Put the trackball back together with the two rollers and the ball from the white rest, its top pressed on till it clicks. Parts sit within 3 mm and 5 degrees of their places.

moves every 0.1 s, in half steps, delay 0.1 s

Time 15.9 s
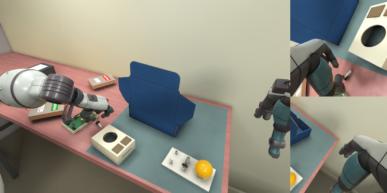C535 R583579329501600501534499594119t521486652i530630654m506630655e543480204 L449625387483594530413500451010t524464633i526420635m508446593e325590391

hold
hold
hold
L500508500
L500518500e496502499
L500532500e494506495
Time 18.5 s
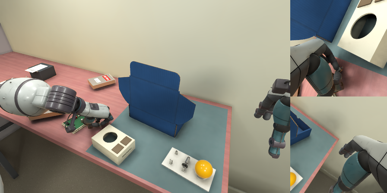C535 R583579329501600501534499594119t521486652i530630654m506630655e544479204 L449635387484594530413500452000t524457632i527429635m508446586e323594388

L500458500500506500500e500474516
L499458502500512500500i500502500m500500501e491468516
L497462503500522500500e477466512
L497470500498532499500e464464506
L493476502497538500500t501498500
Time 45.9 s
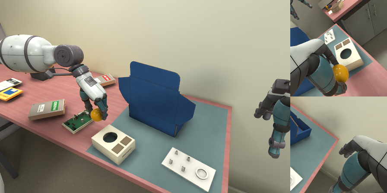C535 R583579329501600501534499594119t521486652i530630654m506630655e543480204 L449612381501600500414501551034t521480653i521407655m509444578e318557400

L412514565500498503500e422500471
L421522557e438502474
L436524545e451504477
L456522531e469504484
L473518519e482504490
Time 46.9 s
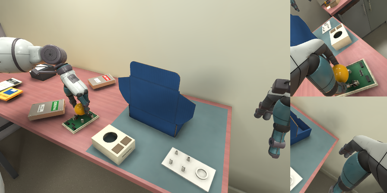C535 R583579329501600501534499594119t521486652i530630654m506630655e543480204 L427619397500600500414500551034t521480653i521407655m509444578e296558392

L503514500
L503520500
L501520498
L501516498
L500512500t501489499i501511498
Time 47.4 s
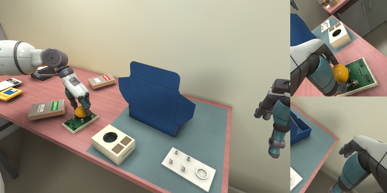C535 R583579329501600501534499594119t521486652i530630654m506630655e543480204 L428623397500600500414500551034t521480653i521407655m509444578e297560392

L500506500t500496500i500504500
L500504500t500501500i500499500
L500502500
Lt500501500i500499500
Li500499500
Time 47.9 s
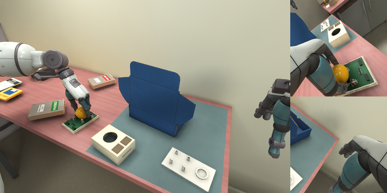C535 R583579329501600501534499594119t521486652i530630654m506630655e543480204 L428624397500600500414500551037t521482653i521405655m509444578e297561392

Lt500503500i500497500
Lt500506500i500493500m500501504
Lt500505500i500495500m500502508
Lt500502500m500502509
Lt500499500m500501509
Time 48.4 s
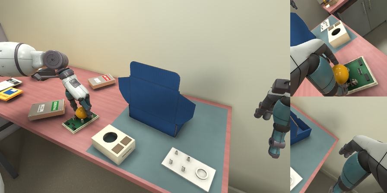C535 R583579329501600501534499594119t521486652i530630654m506630655e543480204 L428624397500600500414500551044t521487653i521399655m509446584e297561392

Lm500500506
L500498500m500499504
L500490500m500499502
L500478500t500502500i500498500
L500464500t500505500i500495500m500500501
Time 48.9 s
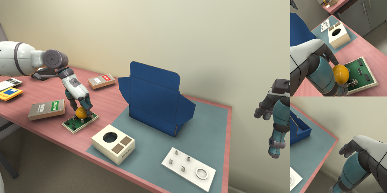C535 R583579329501600501534499594119t521486652i530630654m506630655e543480204 L428623397500600500414500551043t521486653i521399655m509446592e297561392

L503454497498502499500t500508500i500491500e499476504
L514446486t500511500i500489500
L530444470499502502500t500511500i500489500
L552454447499504502500t500510500i500491500
L571468431500506500500e558490528
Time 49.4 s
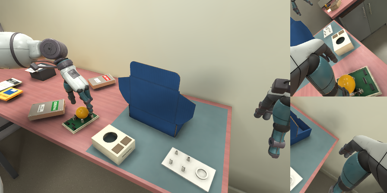C535 R583579329501600500534499594119t521486652i530630654m506630655e543479204 L431610393500600500414500552063t521499653i521385655m509446593e299556394

L578484422500506500500e572494529
L581490422500504500500e578498529
L581498422500504500500e583504525
L583504423500506500500e587508524
L583508426500506497500e591508519
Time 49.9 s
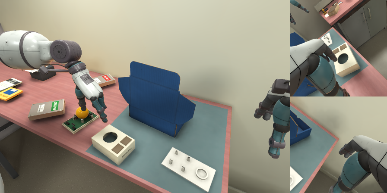C535 R583579329501600500534499594119t521486652i530630654m506630655e543479204 L452607373499600500417499556069t521503653i521381655m509446593e318554401

L579516428500506497500e589514515
L566526440e580518507
L553536453500504500500e563522503
L533534473
L516526484
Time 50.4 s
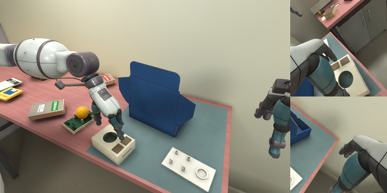C535 R583579329501600500534499594119t521486652i530630654m506630655e543479204 L469613357499600500420499559069t521503653i521381655m509446593e339558404

L505516494
hold
L500500500
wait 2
Lt501505499i501493497m499498505
Lt499519495i503480491m498484527
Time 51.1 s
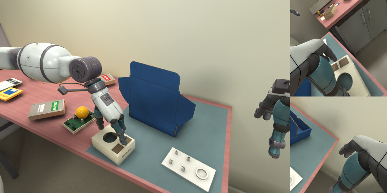C535 R583579329501600501534499594119t521486652i530630654m506630655e544479204 L470616356500600500420500559069t521503653i521381655m509446593e342560404

Lt499530488i506471485m497443546
Lt502534480i508467479m498412536
Lt500524482m499412510
Lt499512489i503488490
Lt501508492m500477491
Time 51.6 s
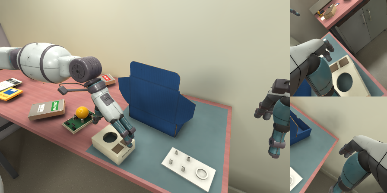C535 R583579329501600501534499594119t521486652i530630654m506630655e544479204 L470616356500600500420500559119t521536639i529344634m505363640e342560404

Lt501502496
Lt501501498
L500502500t500498501i500501502m500501502
L500512500t500495504i500505505m500505505
L500526500t500492508i500508508m500508508
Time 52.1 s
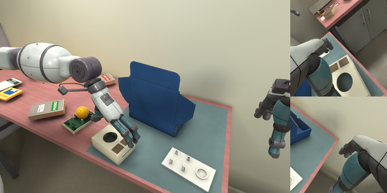C535 R583579329501600501534499594119t521486652i530630654m506630655e544479204 L470616356500600500420500559119t522543631i530341632m505341632e342560404

L500538503t500489509i500511509m500510509
L500544503t500495506i500505505m500505505
L500540500t500497503i500505504m500505504e498518496
L498530499t500499501i500505504m500505504e497514497
L500516500i500506504m500505504e498506499
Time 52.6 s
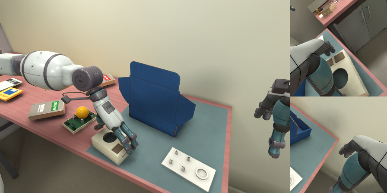C535 R583579329501600500534499594119t521486652i530630654m506630655e543479204 L470626356500600500420500559119t521534640i530352641m506351642e342565402

Lt500498501i500505504m500505504e500502500
Lt500498501i500505504m500505504
Lt500498501i500505504m500505504
Lt500498501i500506504m500506504
Lt500496503i500502501m500506504
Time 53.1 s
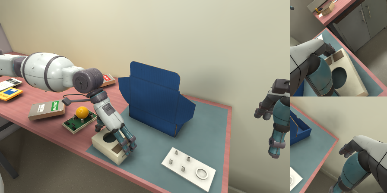C535 R583579329501600501534499594119t521486652i530630654m506630655e543479204 L470627356500600500420500559119t521530642i530359648m506359649e342566402

Lt500495503m500506503
Lt500495503m500506503
Li500502501m500502501
Lt500487505i500511504m500506501
Lt500474507i500520506m500512501
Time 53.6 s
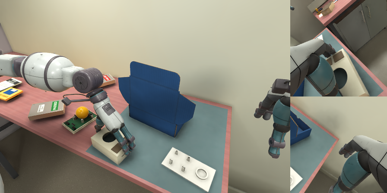C535 R583579329501600501534499594119t521486652i530630654m506630655e543479204 L470627356500600500420500559119t522525645i530362649m506364652e342566402

Lt500465507i500524506m500516501
hold
L500494500t500465507i499525507m500518503
L500482500i499526507
L497464500500508497500
L495448503500518497500
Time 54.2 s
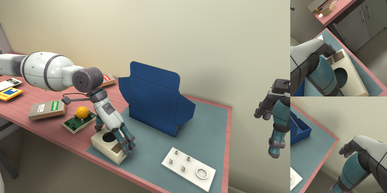C535 R583579329501600500534499594119t521486652i530630654m506630655e543480204 L470625356500600500420500559119t522522647i530363650m505365653e342565403

L488434508500528500500
L484426513500534500500e512464507
L480432517499536502500e509464508
L475442521500538503500t498467506m501519502
L467458524500538503500
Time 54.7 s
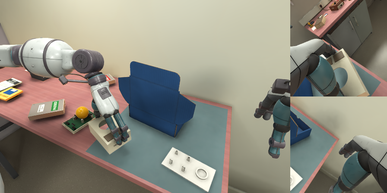C535 R583579329501600501534499594119t521486652i530630654m506630655e543480204 L467610359501600500436501577119t523522648i530363649m505364653e342558404

L461472530500538500500
L458484535499538502500
L456488536500538503500e494492500
L456492536500538503500e496488502
L457492539502538501500t497467505i500528507e496488502
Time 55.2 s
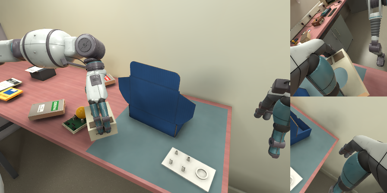C535 R583579329501600501534499594119t521486652i530630654m506630655e543479204 L457603366501600500466501594119t523522648i530363649m506364653e341557404

L457494539500538503500e499492502
L455492541500538503500e499490502
L457494539502538501500e499490502
L457496539502538501500e499488502
L455496538502538501500t497469505i499529507m500521502
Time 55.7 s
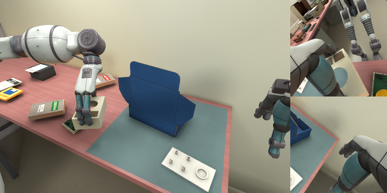C535 R583579329501600501534499594119t521486652i530630654m506630655e543480204 L446601376501600499499501600119t522521648i531362649m506364653e340555405

L455496538500538503500
L455498538500538503500
L455502538502538501500e493478502
L456506536503538503500e489458504
L456506536503538503500e493448505
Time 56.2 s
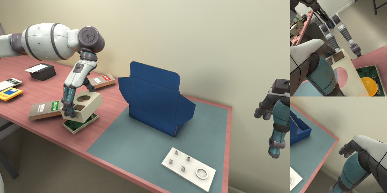C535 R583579329501600501534499594119t521486652i530630654m506630655e543480204 L435601386501600499533501594119t522521648i531362649m506364653e338552405

L462512533502534501500e495450503
L467518527502528501500e493456502
L476520519502522501500e499464502
L485520511502514501500e502474501
L494512508502508501500e504484501
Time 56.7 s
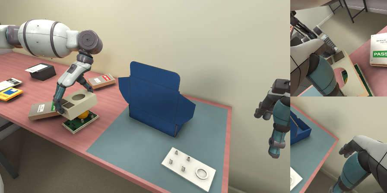C535 R583579329501600501534499594119t521486652i530630654m506630655e543479204 L425605393500600500558500582119t522521648i531362649m506364653e336541405

Lt497470505e504492501
hold
hold
L500510500e503496500
L501524498e507492501
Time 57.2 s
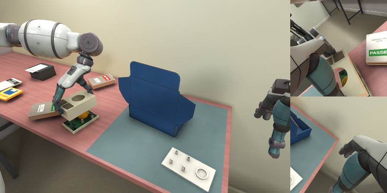C535 R583579329501600501534499594119t521486652i530630654m506630655e543480204 L425606394500600500561500579119t522521648i530362649m506364653e336539406

L501540498502500501500e507490501
L498550499503500503500e507502501
L499548502t498471505i498530507e510512501
L498542499e503518500
L500530500e503514500
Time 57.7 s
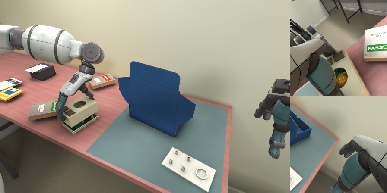C535 R583579329501600501534499594119t521486652i530630654m506630655e543479204 L425617394498600502561499580119t521521648i530362649m506364653e338539406

L500524500e503512500
L501518498
L500514500
L500510500
L500510500
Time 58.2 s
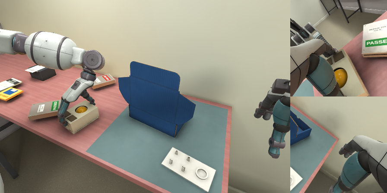C535 R583579329501600501534499594119t521486652i530630654m506630655e543479204 L425623394499600502561499580119t521522648i530362649m506364653e339542406

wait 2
Lt498472505m501522503
hold
L500504500
L500510500
L500518500
L500524500
